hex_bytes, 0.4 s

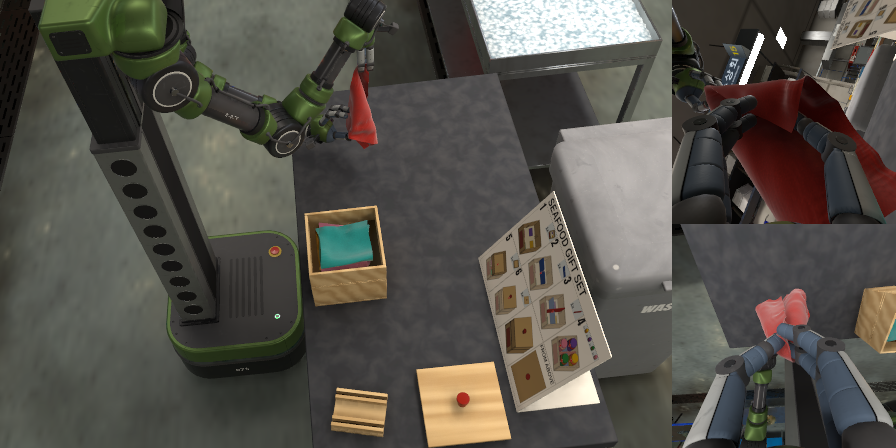R -8 1213 1353, 0 100 0, 9 0 -100, 0, tips 0 -7 146, 12 1 147, -12 2 148. L -50 1404 1333, 75 -54 -38, 48 84 -25, 31, tips 0 9 146, 12 -38 149, -12 -39 149. Base. Camera 1566, -5 81 58, 100 7 0

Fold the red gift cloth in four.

800800800800800800FFF800800800800800800800800800800800800800800800D7080080080080086F802800870802800800800
